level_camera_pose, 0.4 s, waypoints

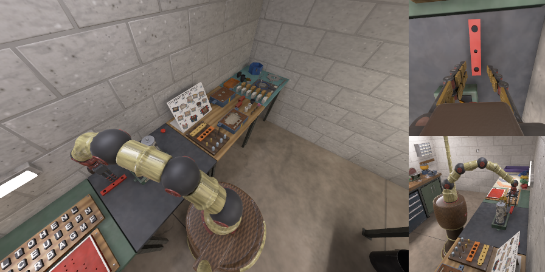R -597 863 346, 1 100 0, -74 1 67, 50. Base. Camera 960, 1 79 62, 100 -1 0
R351716336501600500426501567050 B500500500

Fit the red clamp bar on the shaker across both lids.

R347725329501600499426501567050
